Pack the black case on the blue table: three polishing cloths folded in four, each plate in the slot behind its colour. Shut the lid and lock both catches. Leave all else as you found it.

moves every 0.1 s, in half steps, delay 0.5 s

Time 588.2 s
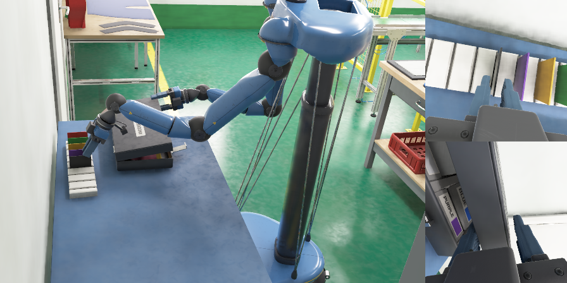C530 R453747762405522478479402495052e588741764 L400752653452587486473500596020e507719659

hold
L500500498500500500494
hold
hold
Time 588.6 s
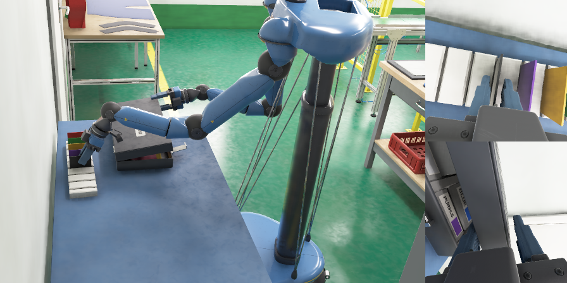C530 R453747762405522478479402495052e588741764 L396759652452587486473500596020e504717659

L500498500500500500494
L500498500500500500495
L500498500500500502496
L500500500500500500497
L502500500500500500500
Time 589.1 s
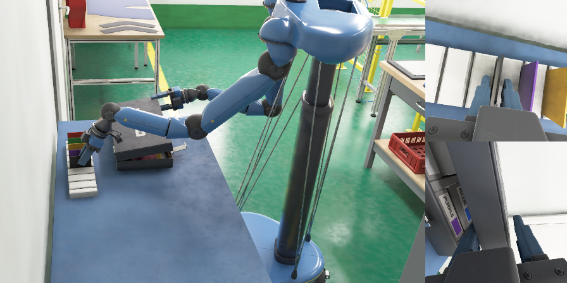C530 R453747762405522478479402495052e588741764 L396760652452587486473500596018e504717659

hold
hold
hold
hold
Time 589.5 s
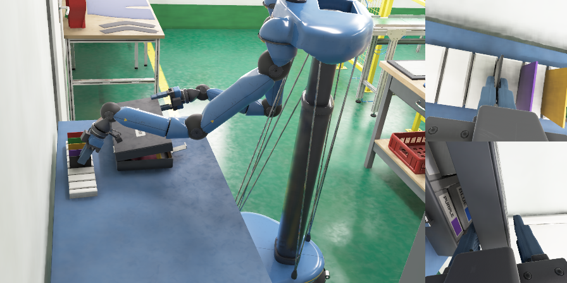C530 R453747762405522478479402495052e588741764 L396759652452587486473500596007e504717659

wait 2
L500492500
L500482500
L498472500
L502468498
L509466493
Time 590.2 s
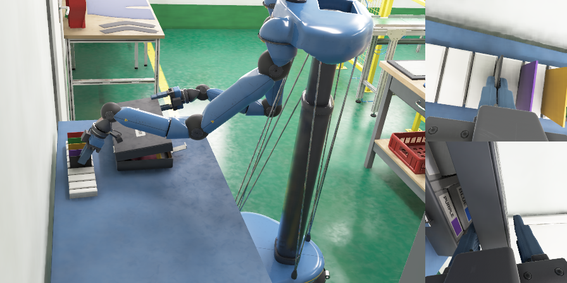C530 R453747762405522478479402495052e588741764 L396759652452587486473500596006e504717659

L518468486
L529466474500502500500
L535464461500504500500
L538472449500506500500
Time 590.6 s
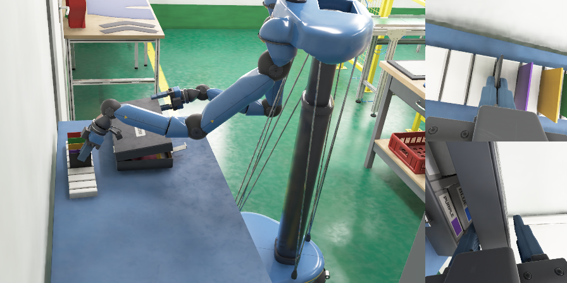C530 R453747762405522478479402495052e588741764 L396755652452586486473500596006e504717659

L537480441500508500500
R498496498 L537484439500508498500
R498492498500500498500 L535484441500508498500
R496484497501500494500 L530486452500506500500
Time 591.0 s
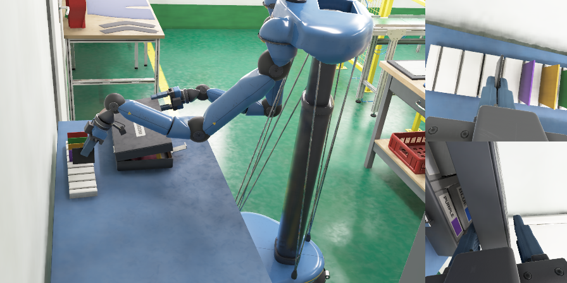C530 R453747762405522478479402495052e588741764 L401747648451586487474500597006e506719657

R492478497503500490500 L524490465500504500500
R487472496502500488500 L518496484500504500500
R483466496504500483500 L512498498500506500497
R479460495503500479500 L513498506500508500500
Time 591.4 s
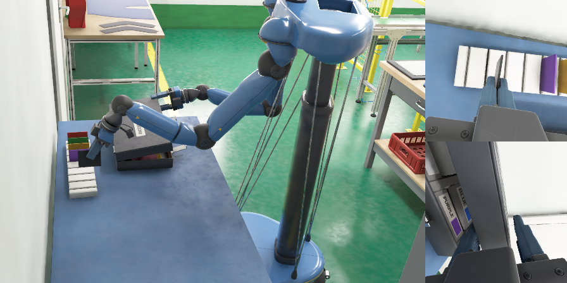C530 R453747762405522478479402495052e588741764 L410743635451587490480500598006e511722651

R473456495505500477500 L517500508500508500500
R469456494507500475500 L519500508500510498504
R467456492507502473500 L519498508500510498500
R463456493505502473500 L519500508500510500500
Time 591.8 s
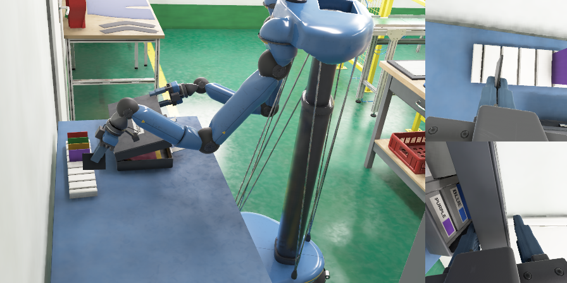C530 R452742761407531479470405493052e584741764 L415741629450586492484500599006e514724648

R461460491505500473500 L519502510500510500500
R459462491505500475500 L519500510500510500500
R454464490505500479500 L519498508500510500500
R452468490506500481500 L519500508500510500500
